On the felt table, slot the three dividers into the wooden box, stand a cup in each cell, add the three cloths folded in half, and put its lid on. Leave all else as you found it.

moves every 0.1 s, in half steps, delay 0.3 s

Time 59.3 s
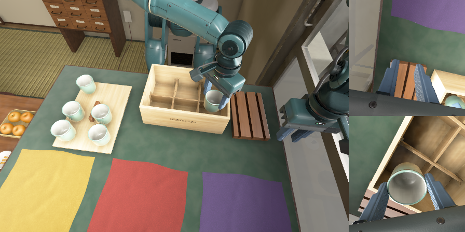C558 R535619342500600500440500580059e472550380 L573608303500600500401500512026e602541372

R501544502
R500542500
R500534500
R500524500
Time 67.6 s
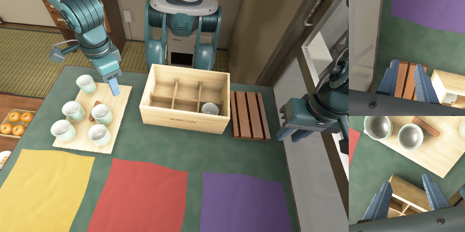C558 R458607341500600500440500580055e405540394 L573608303500600500401500512026e602541372

R443552484500500500506
R451556488
R467556490
R483556495
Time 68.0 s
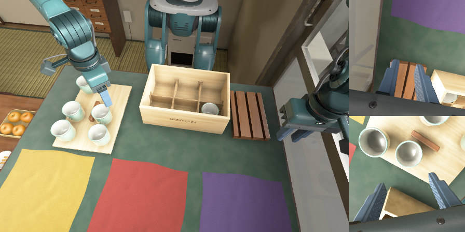C558 R449616339500600500440500580073e402543396 L573608303500600500401500512026e602541372

R493554498
R497544499
R500534500
R500528500
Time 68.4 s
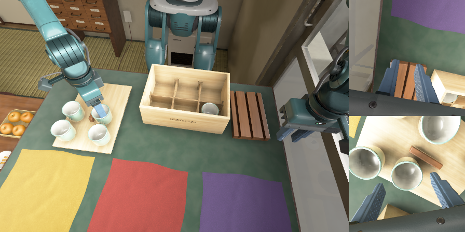C558 R443628337500600500440500580074e402548397 L573608303500600500401500512026e602541372

R500526500
R502524499
R500522500
R500512500
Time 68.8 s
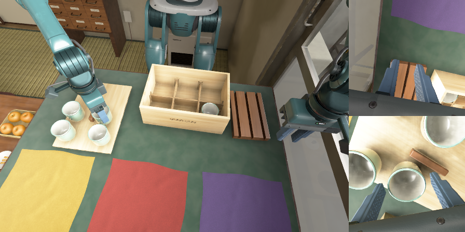C558 R442634337500600500440500580074e404552396 L573608303500600500401500512026e602541372

hold
hold
R500500500500500500460
R500500500500500500460
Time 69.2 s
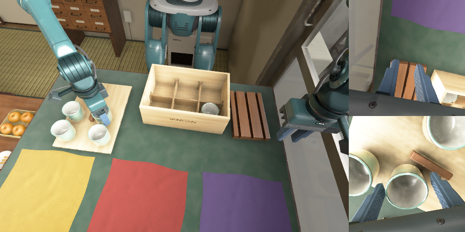C558 R442639337500600500440500580074e405554396 L573608303500600500401500512026e602541372

R500500500500500500460
R500500500500500500460
R500500500500500500490
R500500500500500500490
R500500500500500500490
